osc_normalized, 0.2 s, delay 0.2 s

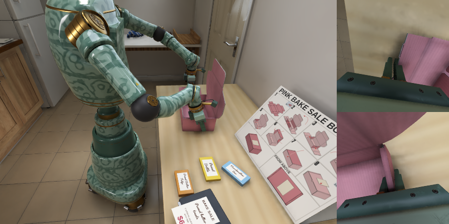R 508 -221 21, 35 -5 -93, -7 -100 3, 11. L 512 179 26, 0 6 -100, -7 -100 -6, 6. Base. Camera 258 -898 603, 9 82 -57, 100 -10 1

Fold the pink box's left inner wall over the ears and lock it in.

[-0.001, -0.001, -0.008, 0.001, 0.006, 0.001, 0.86, 0.010, 0.085, -0.001, -0.042, 0.002, -0.003, 0.45, 0.000, 0.000, 0.000]
